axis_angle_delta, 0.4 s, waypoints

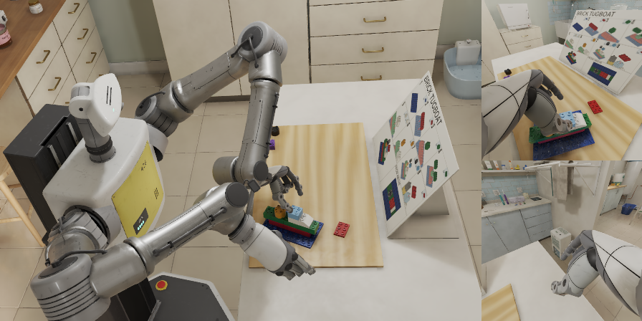R 600 -154 251, 37 43 -82, 76 -65 0, 33, tips 13 17 134, 16 85 135, 7 47 80, -11 43 71. L 514 131 120, 51 -9 -86, -14 -99 2, 32, tips 13 -18 134, 17 -84 136, 7 -48 73, -11 -45 65. Camera 790 -843 1216, -29 68 -68, 95 29 -11

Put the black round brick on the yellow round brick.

right position: 0.0 0.1 0.0; rotation: -0.99 0.04 -0.16 0.2; gripper: 3.3; thumb: 0.0 0.0 0.0; index: 0.0 0.0 0.0; middle: 0.0 0.0 0.0; ring: 0.0 0.0 0.0
left position: -4.4 13.8 0.6; rotation: 0.01 0.32 0.95 10.7; gripper: 3.4; thumb: -0.1 0.2 0.0; index: -0.1 -0.1 0.0; middle: 0.0 0.0 0.6; ring: 0.0 0.1 0.6
